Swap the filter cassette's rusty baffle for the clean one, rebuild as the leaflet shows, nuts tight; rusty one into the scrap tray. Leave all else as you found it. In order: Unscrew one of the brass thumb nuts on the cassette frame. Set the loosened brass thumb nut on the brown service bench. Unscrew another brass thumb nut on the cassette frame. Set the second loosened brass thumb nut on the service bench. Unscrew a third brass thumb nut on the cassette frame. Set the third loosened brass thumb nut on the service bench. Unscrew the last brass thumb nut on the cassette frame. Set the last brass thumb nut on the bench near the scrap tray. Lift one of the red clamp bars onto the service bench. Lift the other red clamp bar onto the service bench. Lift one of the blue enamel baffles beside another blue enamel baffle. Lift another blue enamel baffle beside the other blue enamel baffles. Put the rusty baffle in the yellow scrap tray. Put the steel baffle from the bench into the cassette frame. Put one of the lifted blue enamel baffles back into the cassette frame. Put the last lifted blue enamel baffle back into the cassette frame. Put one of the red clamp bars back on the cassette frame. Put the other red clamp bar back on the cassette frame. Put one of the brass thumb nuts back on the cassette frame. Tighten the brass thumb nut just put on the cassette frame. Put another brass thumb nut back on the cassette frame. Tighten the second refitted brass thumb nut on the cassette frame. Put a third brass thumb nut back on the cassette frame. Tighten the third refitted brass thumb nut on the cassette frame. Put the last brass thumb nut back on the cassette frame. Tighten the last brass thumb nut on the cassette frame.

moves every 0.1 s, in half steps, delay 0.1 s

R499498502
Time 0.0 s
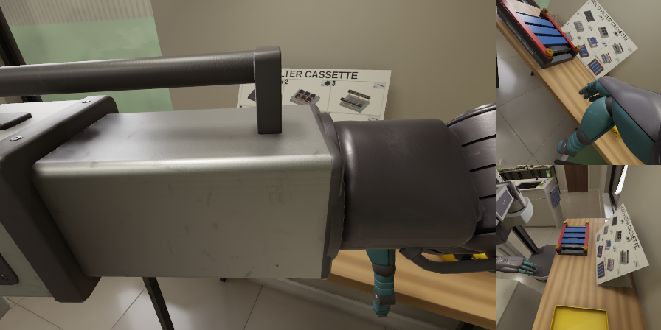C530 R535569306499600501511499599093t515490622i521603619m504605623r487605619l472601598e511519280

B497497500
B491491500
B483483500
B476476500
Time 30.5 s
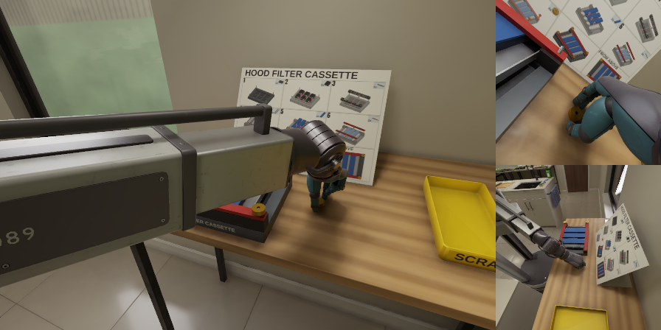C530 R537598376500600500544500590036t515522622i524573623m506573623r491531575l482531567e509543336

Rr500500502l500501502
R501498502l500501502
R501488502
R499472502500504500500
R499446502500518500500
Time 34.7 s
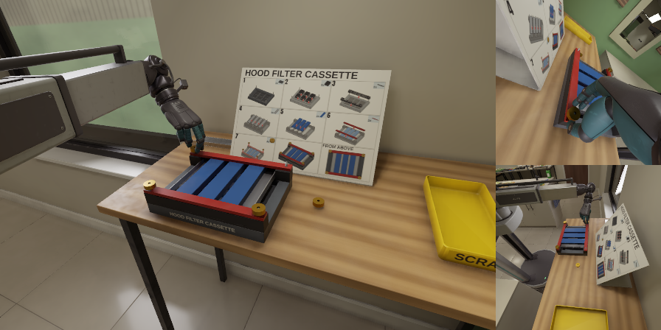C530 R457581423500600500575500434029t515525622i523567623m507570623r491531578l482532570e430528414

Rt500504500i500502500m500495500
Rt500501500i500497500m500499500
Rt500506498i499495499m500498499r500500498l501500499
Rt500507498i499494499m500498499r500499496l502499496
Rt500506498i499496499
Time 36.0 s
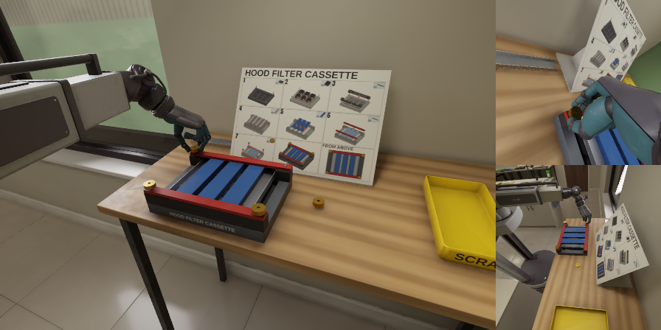C530 R457581423499600499595501531020t516530622i524564623m506565622r492529569l483530560e428529387

R504500499502388499500
R504500499502392499500i499493499r500500496l500501499
R504498501502394499500
R506500500500390500500
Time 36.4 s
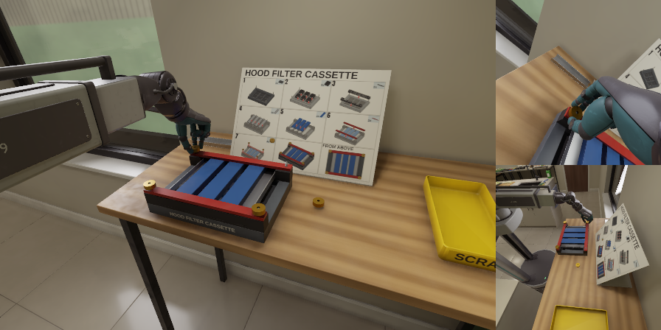C530 R457581423500600499539501592019t516531621i524564623m505565623r492529566l484531557e442529373

R504500501500386500500
R505500503501384502500
R505500503499384502500
R503500503499384502500
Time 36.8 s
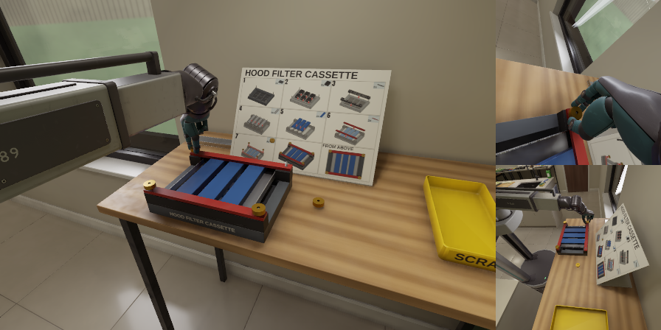C530 R457581423501600499446501584019t516530621i524563623m506565622r492528565l483531556e462529378

R503500503499382502500
R503500503498382501500
R501500504498386501500t498510497i499495499m501495498
R501500504499420502500t499504499i499498500m500498500r500500499
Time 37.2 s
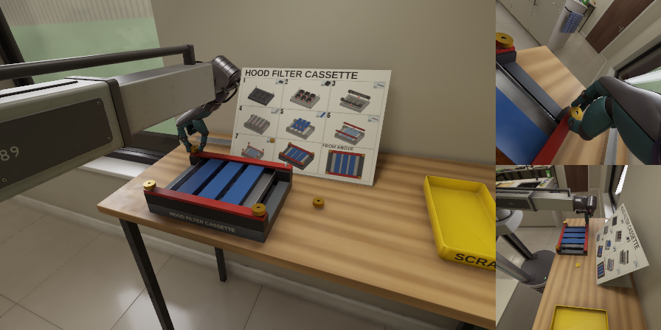C530 R457581423501600501402501522019t516530621i524563623m506565622r492528565l483531556e474529398

R501500504498466501500t500501500i500501500m500501500r500500501l500500499
R501500504498522501500t500499500r499500500l500500499
R503502503498574501500i500501500m500501500r500500499l500500501
R502500501500598500500t499499500m500501500r500500499l500500501
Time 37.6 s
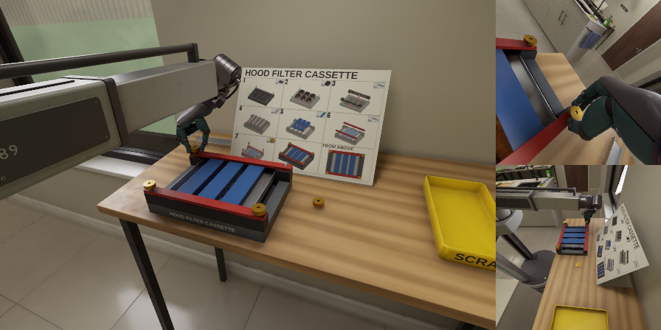C530 R457581423500600500400500504023t516528622i525565623m506566623r492528565l483531555e474529406

R502500499502604501500t500498500i500501500m500502500
R502500499502604501500t500495500i499505500m500505500r500500502l500500502
R502498499502604499500t500494500i499508499m500504500r500501505l500500504
R500498500502604499500t499497500i499505499r500501506l500500507
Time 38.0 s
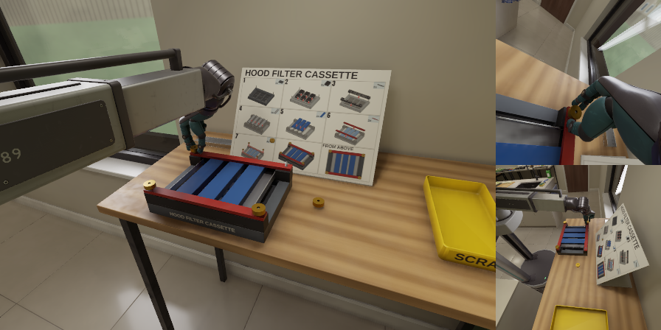C530 R458581423500600499433501574029t516525622i524569624m506570623r492528566l483531557e470529386

R500500500502604499500t499500500l500501510
R500500500502604499500i500499500r499502508l500501506
R498498501501604498500l500501507
R498498501501602498500r500501503
